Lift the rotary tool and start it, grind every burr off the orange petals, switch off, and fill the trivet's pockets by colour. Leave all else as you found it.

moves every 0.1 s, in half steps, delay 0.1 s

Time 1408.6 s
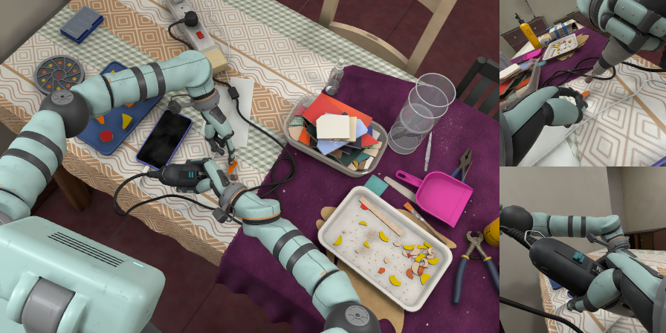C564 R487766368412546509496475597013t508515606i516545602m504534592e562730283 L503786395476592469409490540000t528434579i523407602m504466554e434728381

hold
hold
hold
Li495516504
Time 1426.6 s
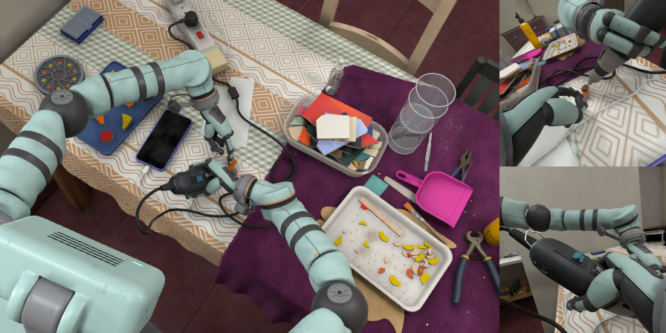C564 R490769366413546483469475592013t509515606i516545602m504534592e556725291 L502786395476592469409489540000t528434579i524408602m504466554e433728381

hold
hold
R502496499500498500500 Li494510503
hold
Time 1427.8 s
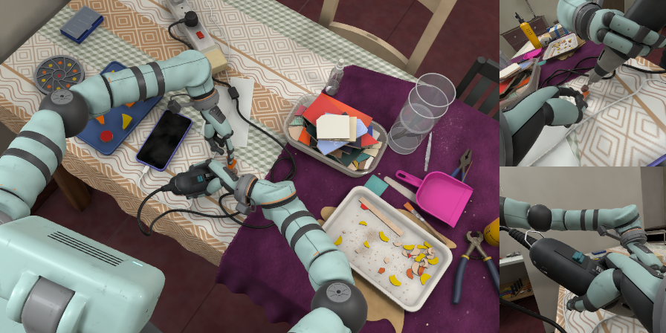C564 R491769366413546482468475591013t509515606i516545602m504534592e556725291 L502786395476592469409489539000t528434579i524408602m504466554e433728381

hold
Li494511503
R502496499500498500500
hold
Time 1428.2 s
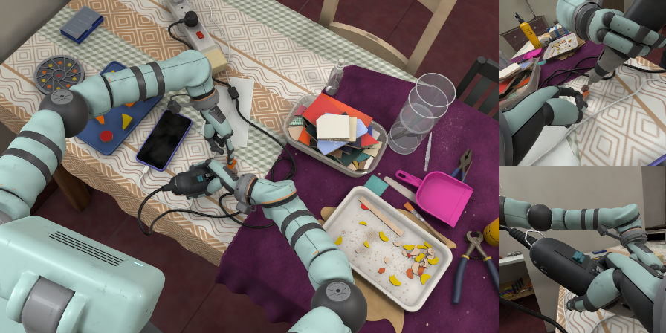C564 R491769365413546481467476591013t509515606i516545602m504534592e556724291 L502786395476592469409489539000t528434579i524408602m504466554e433728381

hold
hold
hold
hold
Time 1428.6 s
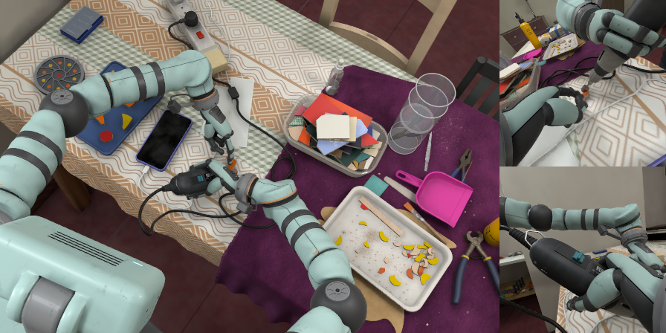C564 R491769365413546480467476591013t509515606i516545602m504534592e556724292 L502786395476592469409489539000t528434579i524408602m504466554e433728381

hold
R503496500
hold
R500496500500498500500
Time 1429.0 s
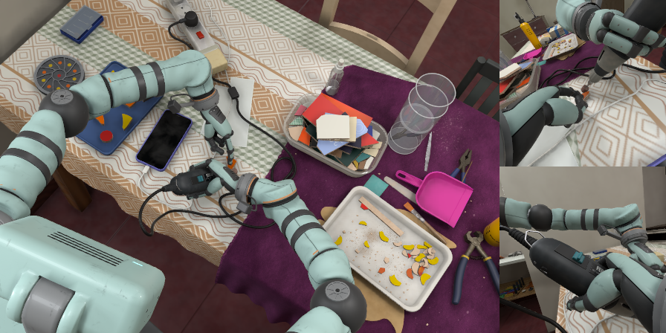C564 R491769366413546480467476591013t509515606i516545602m504534592e556724292 L502786395476592469409489539000t528434579i524408602m504466554e433728381

R500496500
hold
R502496499 Li494510503
R502496499502498499500
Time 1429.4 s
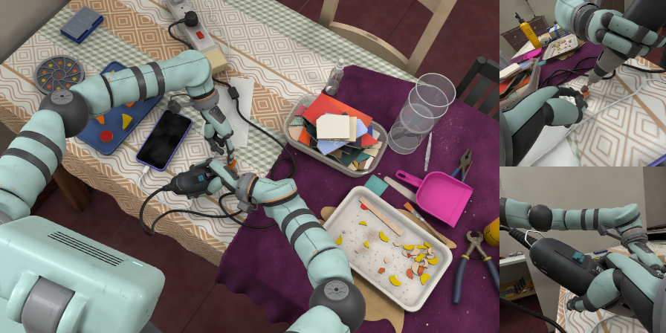C564 R491769366413546480466476591013t509515606i516545602m504534592e556724292 L502786395476592469409489539000t528434579i524408602m504466554e433728381

hold
R502496499
hold
hold
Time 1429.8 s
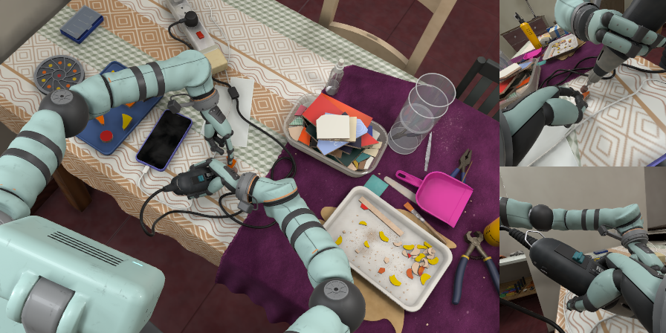C564 R491769366414546479465475590013t509515606i516545602m504534592e556724292 L502786395476592469409489539000t528434579i524408602m504466554e433728381

R502496499500498500500
hold
R502496499
hold
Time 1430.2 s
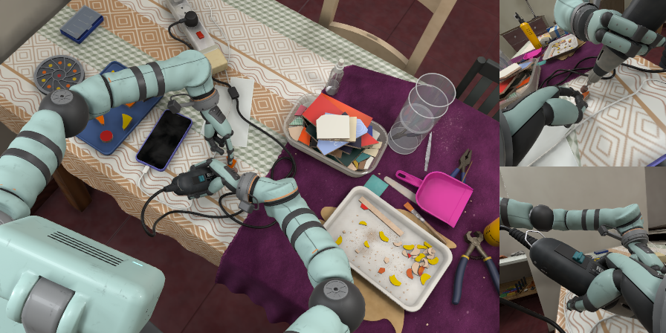C564 R491769365414546479465475590013t509515606i516545602m504534592e555724292 L502786395476592469409489539000t528434579i524408602m504466554e433728381

hold
R502496499500498500500
hold
hold
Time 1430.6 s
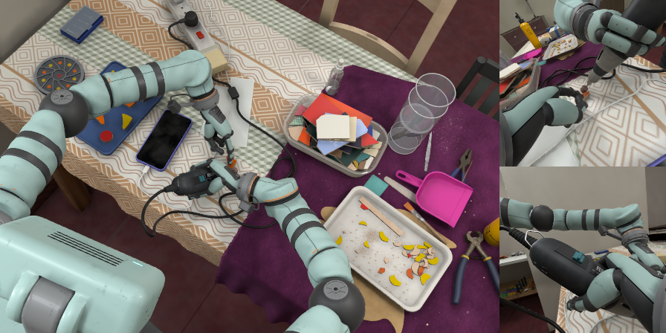C564 R491769365414546478464475590013t509515606i516545602m504534592e555724292 L502786395476592469409489539000t528434579i524408602m504466554e433728381

Li495510503
hold
R502496499
R502496499500498500500
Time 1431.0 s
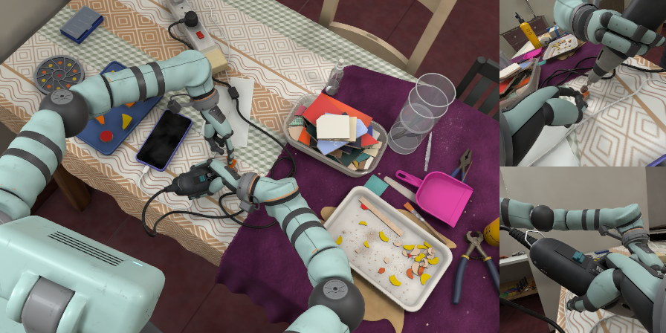C564 R491769365414546478464476590013t509515606i516545602m504534592e555724292 L502786395476592469409489539000t528434579i524408602m504466554e433728381

Li494510503
R502496499502498499500
hold
hold
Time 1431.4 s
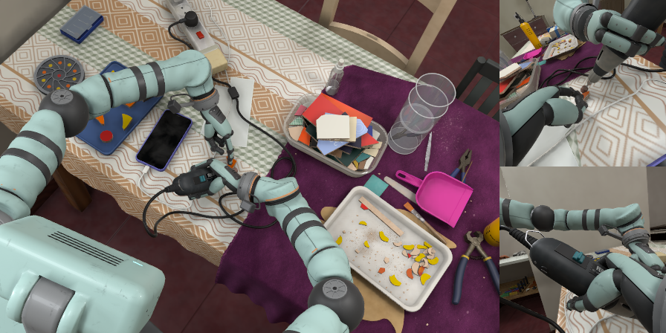C564 R492769365414546477463475590013t509515606i516545602m504534592e555724292 L502786395476592469409489539000t528434579i524408602m504466554e433728381

R502496499499498498500
hold
hold
hold
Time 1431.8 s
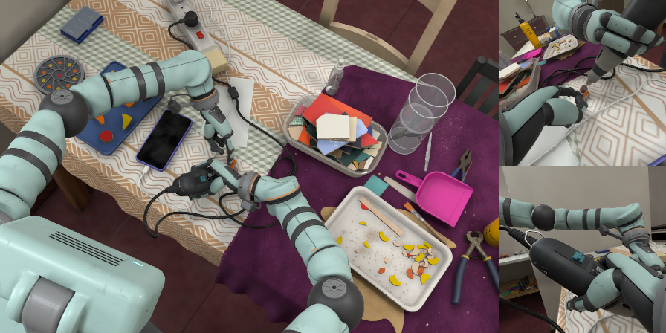C564 R492769365414546477462476590013t509515606i516545602m504534592e555724293 L502786395476592469409489539000t528434579i524408602m504466554e433728381

hold
R502496499
R502496499500498500500
hold
